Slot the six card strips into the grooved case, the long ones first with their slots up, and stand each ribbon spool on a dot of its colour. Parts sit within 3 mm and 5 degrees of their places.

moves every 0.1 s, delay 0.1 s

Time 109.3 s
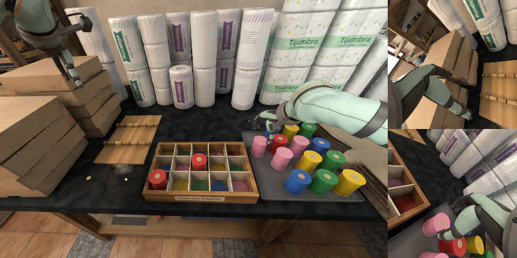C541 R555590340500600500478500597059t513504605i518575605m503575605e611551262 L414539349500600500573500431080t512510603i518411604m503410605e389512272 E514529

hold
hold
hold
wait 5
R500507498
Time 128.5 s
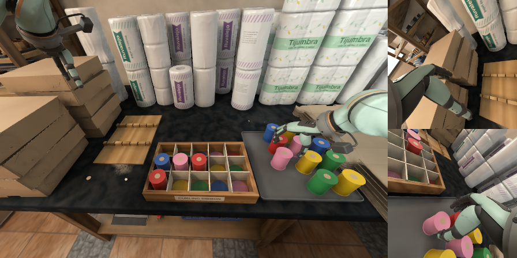C541 R568590325500600500443500582059t513503604i518575606m503576605e623552246 L414539349500600500572500431080t512510603i518411604m503410605e389512272 E514529

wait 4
R500500499
R500506499
R499513499t500503500i500498500m500497500
R499516498t500505500m500498500
R500516498t501519499i499489500m500494500
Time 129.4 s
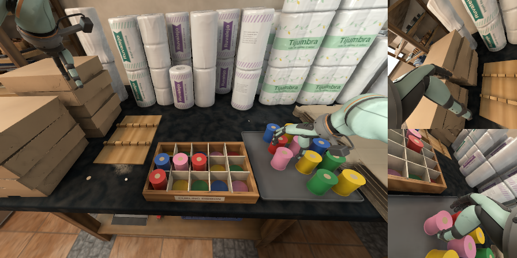C541 R568593325500600500443500582059t513504604i518575605m503575605e623554246 L414539349500600500572500431080t512510603i518411604m503410605e389512272 E514529

R500509499t500502500i500499500m500499500
Rt500497500i500500499m500499500
Rt499493500i500502500
Rt500499500m500495500
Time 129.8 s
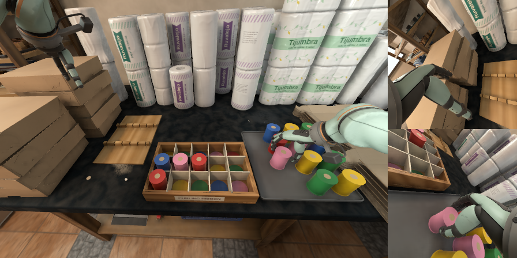C541 R568598325500600500442500582049t513510605i518571605m504572605e623556245 L414539349500600500572500431080t512510603i518411604m503410605e389512272 E514529

Rt499500500
Rt500501500m500495500
Rt500507500i500496500m500498500
Rt502524496i500485498m500494498
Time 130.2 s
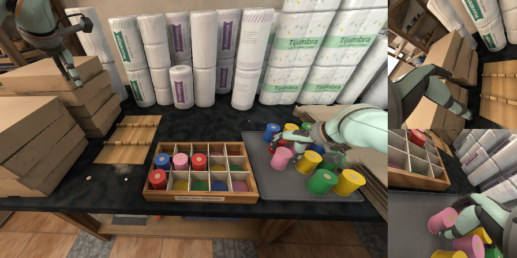C541 R568598325500600500443500582048t512508605i518572606m504567605e624556245 L414539349500600500572500431080t512510603i518411604m503410605e389512272 E514529

Rt500504500i500497500m500498500
Rt500503500i500497500
Rt501518496i499487498m500492498
Rt503533490i499478495m500488497
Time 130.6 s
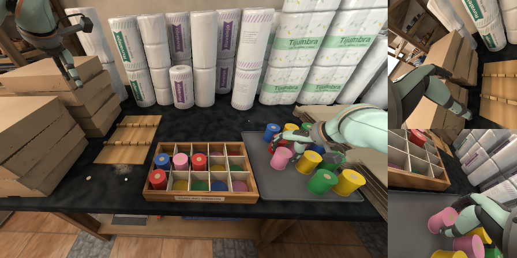C541 R568598325500600500443500582041t513513605i518567605m503567605e624556245 L414539349500600500572500431080t512510603i518411604m503410605e389512272 E514529

Rt503536488i499477495m500487497
R500493499t502532490i500479495
R500482499t502526493i500483497m501490498
R497469499500498500500t501519496i500487498m501492498 L500498498
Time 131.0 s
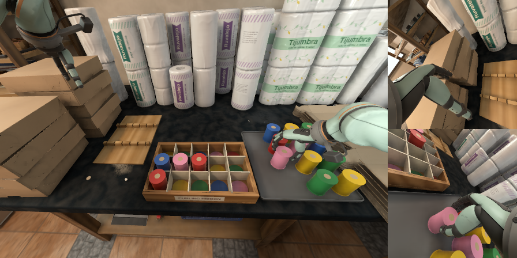C541 R568595325500600500443500582040t513514604i518567605m503566605e623554245 L414539349500600500572500431080t512510603i518411604m503410605e389512272 E514529

R491457500500496500500t501514498i499491499m501494499
R479455502500494500500t500511498i499493499m500495499
R466462505500493500500t500508499i500495500m500496500
R456474507500493500500t500507500i500496500m500497500
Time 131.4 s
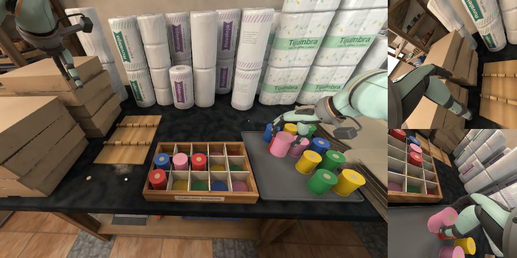C541 R561579326500600500437500578041t513513605i517567605m503566605e621548249 L414539349500600500572500431080t512510603i518411604m503410605e389512272 E514529

R449486507500493500500t500508499
R447494507500494500500t500512498i500493499m500495499
R447498508500494500500t501515498i500492499
R447499507501494500500t501516497i500491498m500494498
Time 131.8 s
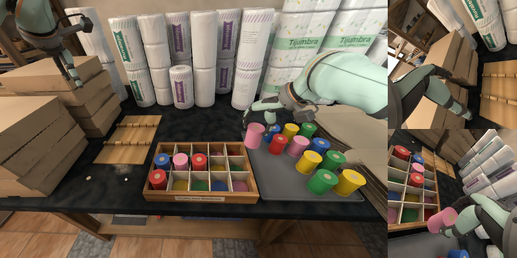C541 R539574330500600499429501571041t513513605i518567605m503566606e610545263 L414539349500600500572500431080t512510603i518411604m503410605e389512272 E514529

R448500507501493501500i499491499
R456503506501495501500
R470507504m501494499
R484506501t501516497i500489499m501493499
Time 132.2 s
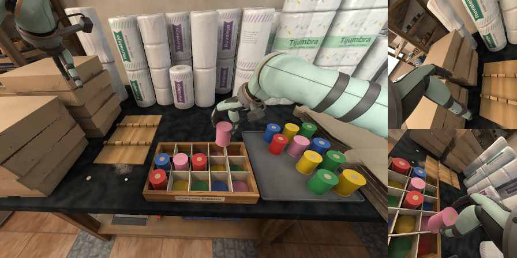C541 R517576333501600500424501565041t513513604i517567605m503566605e593546276 L414539349500600500572500431080t512510603i518411604m503410605e389512272 E514529

R495502499
hold
hold
R501498499500499500500t501515498i499491499m500494499
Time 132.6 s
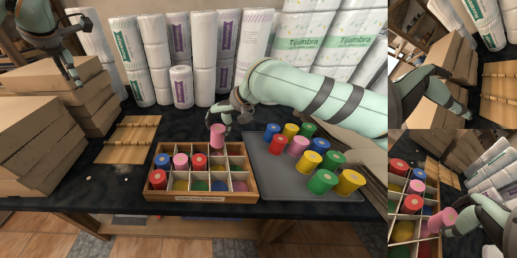C541 R515577334500600500424500565041t513513604i518567606m504566606e592546276 L414539349500600500572500431080t512510603i518411604m503410605e389512272 E514529

Rt501514498
Rt501513498i499492499
hold
Rt501513498m500495499
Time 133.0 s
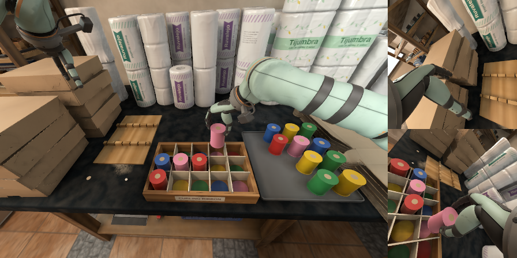C541 R515577334500600500423500564041t513513605i518567605m503566606e592546276 L414539349500600500572500431080t512510603i518411604m503410605e389512272 E514529

hold
hold
R501504498
R502512498
R502521498
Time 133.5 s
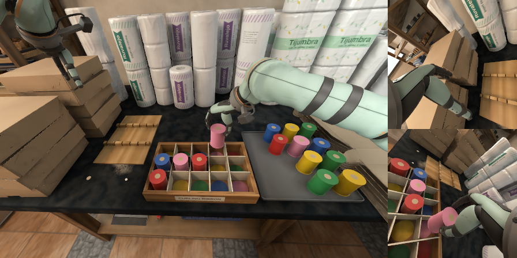C541 R515579334500600500423500564041t513513605i517567605m503566606e592548276 L414539349500600500572500431080t512510603i518411604m503410605e389512272 E514529

R502529498
R501529498
R501523498
R501517499
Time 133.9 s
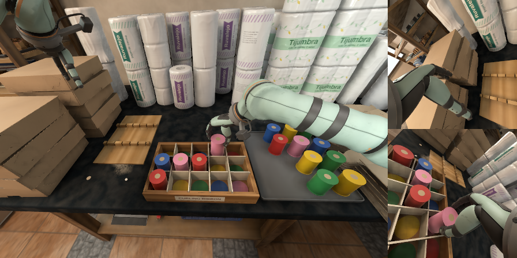C541 R516591333500600500423500564041t513513605i517567605m503566606e593556276 L414539349500600500572500431080t512510603i518411604m503410605e389512272 E514529

R500511499t500512498i500493499
R501506498t500506500i500497500m500498500
R501501498t500499500i500501500m500501500
R501499499
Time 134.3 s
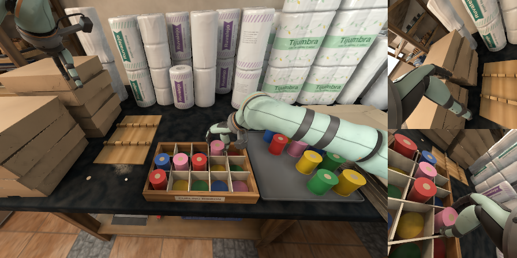C541 R516596333500600500423500564042t513512605i518567606m503566606e593558276 L414539349500600500572500431080t512510603i518411604m503410605e389512272 E514529

Rt500499500i500502500m500502500
Rt500498500i500502500m500502500
Rt500497500i500503500m500504500
Rt500495500i500504500m500505500
Ri500502500
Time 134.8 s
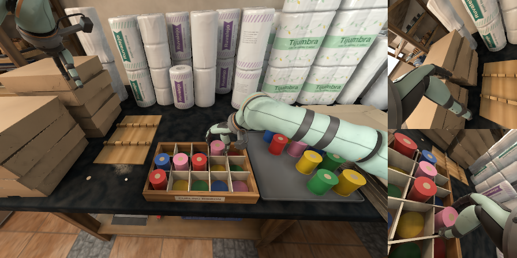C541 R516596333500600500423500564049t513509605i518571606m503570606e593558276 L414539349500600500572500431080t512510603i518411604m503410605e389512272 E514529

Ri500501500
Ri500501500
R501494499t500497500i500503500m500503500
R501486499
R502480499
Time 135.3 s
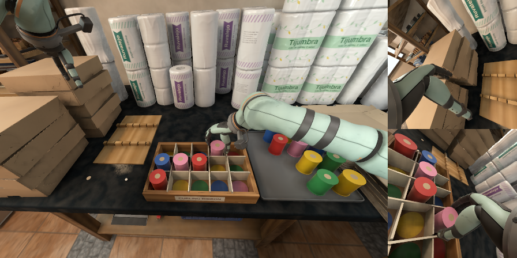C541 R516596333500600500423500564055t513505605i518573606m503574606e593558276 L414539349500600500572500431080t512510603i518411604m503410605e389512272 E514529

R503477499
R515478500
R532483502
R543489504
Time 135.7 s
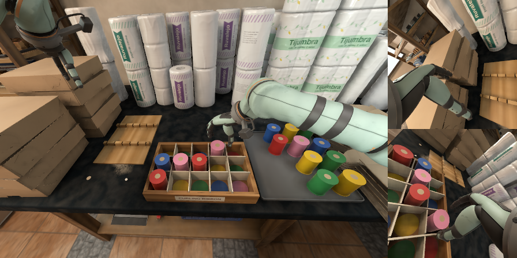C541 R521586334500600500423500564059t513503605i518575606m503576606e597552273 L414539349500600500572500431080t512510603i518411604m503410605e389512272 E514529

R549495504
R550498505
R550499505
R550498505
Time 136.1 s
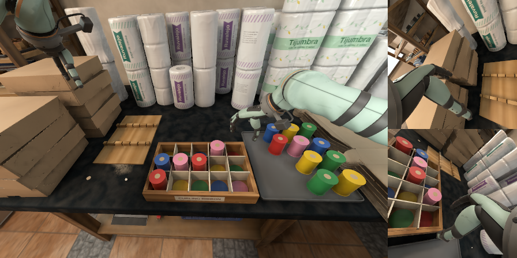C541 R539584336500600500423500564059t513503605i518575606m503576606e605553268 L414539349500600500572500431080t512510603i518411604m503410605e389512272 E514529

R550498505
R549502504
R546505504
R535509503
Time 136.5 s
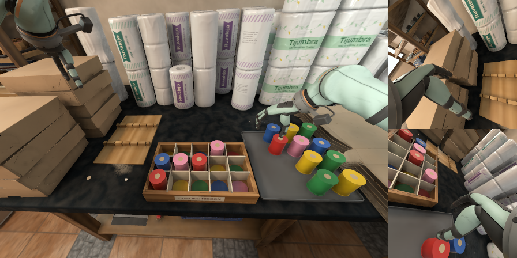C541 R561585339500600500423500564059t513503605i518575606m503576606e612555261 L414539349500600500572500431080t512510603i518411604m503410605e389512272 E514529

R521513502
R510510500
hold
R500499499
